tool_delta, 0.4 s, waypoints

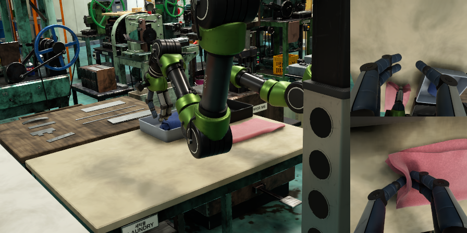R 123 557 1557, 8 99 6, 83 -10 55, 6, tips 0 -12 147, 12 11 147, -12 10 147. L -84 429 1420, 0 100 1, -63 0 78, 28, tips 0 23 145, 12 -22 147, -12 -22 147. Base. Camera 581, -2 29 96, 100 7 0

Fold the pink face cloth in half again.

R500532458505499500494t500504499i500492500m500492499 L500500500500500500501t500500500i500500500m500500500 B500500500
